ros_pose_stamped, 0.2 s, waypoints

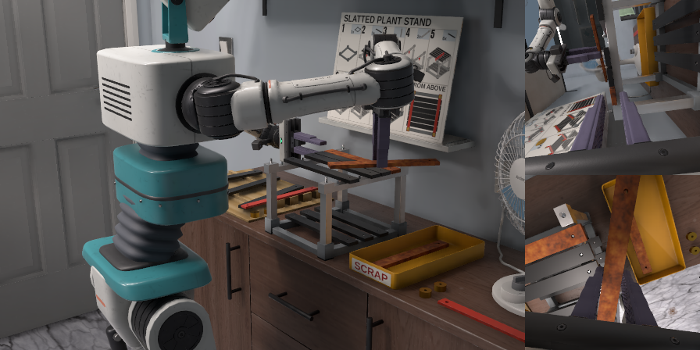R 506 -151 228, -1 1 -100, -43 -90 0, 29. L 562 164 184, 6 -100 0, 0 0 -100, 24. Base. Camera -528 -1361 642, 49 83 -27, 86 -51 -2
right_pose: {position: {x: 0.5056, y: -0.1514, z: 0.2282}, orientation: {x: -0.976, y: 0.220, z: 0.003, w: 0.003}}
right_gripper: {position: 0.0288}
left_pose: {position: {x: 0.5616, y: 0.1645, z: 0.1840}, orientation: {x: -0.023, y: 0.706, z: -0.707, w: 0.022}}
left_gripper: {position: 0.0238}
base: {forward: 0.0000, left: 0.0000, turn_left: 0.000}

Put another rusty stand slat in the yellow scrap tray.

right_pose: {position: {x: 0.5132, y: -0.1923, z: 0.2271}, orientation: {x: -0.997, y: 0.082, z: -0.001, w: 0.003}}
right_gripper: {position: 0.0193}
left_pose: {position: {x: 0.5637, y: 0.1651, z: 0.1835}, orientation: {x: -0.024, y: 0.705, z: -0.708, w: 0.024}}
